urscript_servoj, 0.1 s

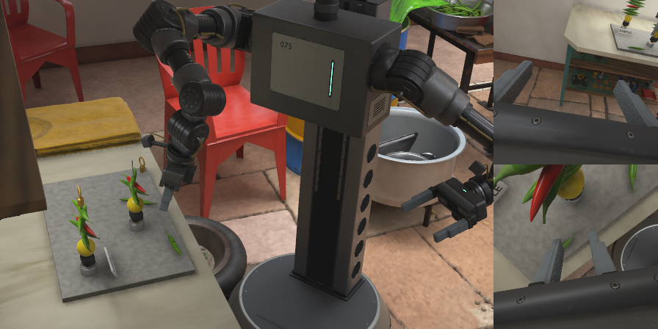R joints 110 0 -122 86 -74 13 54, 571 -108 108, 13 -25 -96, -88 -48 0, 34. L joints -32 50 60 128 -59 14 -113, 397 459 195, 80 -52 -30, -55 -83 -5, 110. Torso joints 675. Camera 1588 829 1040, -70 -49 -52, -58 81 2
servoj([1.9222, -0.0063, -2.1252, 1.4973, -1.2869, 0.2324, 0.9364]) # right
rq_move(175) # right
servoj([-0.5554, 0.8655, 1.0478, 2.2369, -1.0270, 0.2489, -1.9747]) # left
rq_move(0) # left
set_torso([0.675])

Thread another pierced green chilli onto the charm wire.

servoj([1.9116, -0.0489, -2.1731, 1.4021, -1.2457, 0.3222, 1.0607]) # right
servoj([-0.5553, 0.8675, 1.0509, 2.2386, -1.0277, 0.2500, -1.9706]) # left
set_torso([0.674])
